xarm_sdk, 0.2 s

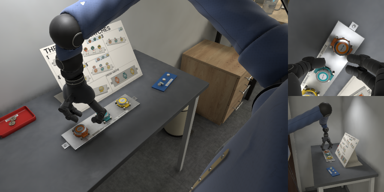R 629 43 940, 0 0 -100, 88 47 0, 48, tips 0 -36 159, 15 34 160, -15 34 160. Base. Camera 109 281 1511, 51 -56 -65, -74 -68 0
arm.set_servo_cartesian([629.4, 43.4, 940.3, -179.8, -0.1, 118.3])
arm.set_gripper_position(266)
arm.move_thumb(0.0, -36.1, 159.1)
arm.move_index(15.2, 34.1, 160.1)
arm.move_middle(-15.2, 34.0, 160.5)
base.move(0.0, 0.0, 0.0)

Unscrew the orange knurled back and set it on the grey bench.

arm.set_servo_cartesian([628.1, 71.5, 935.0, -180.0, -0.2, 117.9])
arm.set_gripper_position(267)
arm.move_thumb(0.0, -35.9, 159.2)
arm.move_index(15.2, 34.2, 160.0)
arm.move_middle(-15.2, 33.9, 160.3)
base.move(0.1, 0.0, 0.0)
